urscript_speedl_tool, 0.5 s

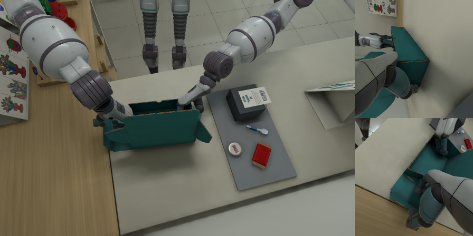R -217 752 291, -46 86 -19, 86 49 12, 32, tips 23 22 137, 24 95 139, 8 54 93. L 89 786 317, 15 64 -75, 99 -5 15, 4, tips 21 -46 152, 30 -71 154, 6 -71 154. Base. Camera 1633, 4 92 40, 100 -4 0

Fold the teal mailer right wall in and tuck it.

speedl(in_tool([0.009, -0.042, 0.050, -0.56, 0.07, 0.07]), a=5) # right
rq_move(213) # right
set_thumb([0.000, 0.000, 0.000]) # right
set_index([0.000, 0.000, 0.000]) # right
set_middle([0.000, 0.000, 0.000]) # right
speedl(in_tool([0.000, 0.000, 0.000, 0.00, 0.00, 0.00]), a=5) # left
rq_move(255) # left
set_thumb([0.000, 0.000, 0.000]) # left
set_index([0.000, 0.000, 0.000]) # left
set_middle([0.000, 0.000, 0.000]) # left
set_base([0.000, 0.000, 0.000])
